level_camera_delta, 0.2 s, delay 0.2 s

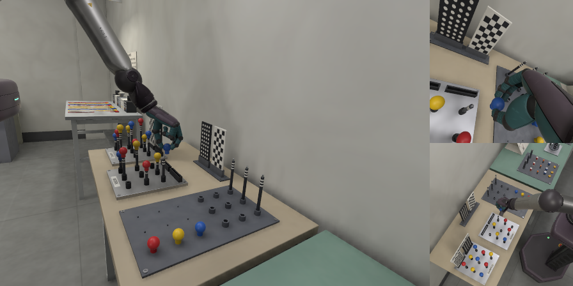R -147 223 712, 0 100 0, 98 0 22, 20, tips 15 30 124, 24 64 125, 7 65 125, -10 43 56, -22 42 51. Base. Camera 1208, 2 27 96, 100 -8 0

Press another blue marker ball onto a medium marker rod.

R483507532500500500485t502523492i498488496m500489495r500500500l501499501 B500500500
